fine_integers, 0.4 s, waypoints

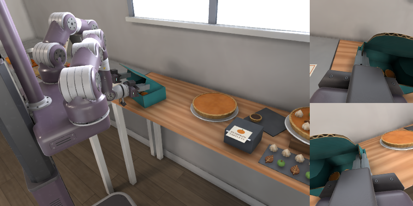R 464 104 122, 98 -4 -18, -5 -100 -5, 6. L 466 307 125, 99 1 -17, 2 -100 4, 2. Base. Camera -82 -809 675, 46 71 -53, 81 -58 -9
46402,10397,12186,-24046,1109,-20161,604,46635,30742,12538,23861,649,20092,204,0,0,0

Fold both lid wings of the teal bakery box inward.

46421,10458,12212,-24026,1102,-20187,370,46710,30723,12494,23895,768,20123,2204,14,-11,-2
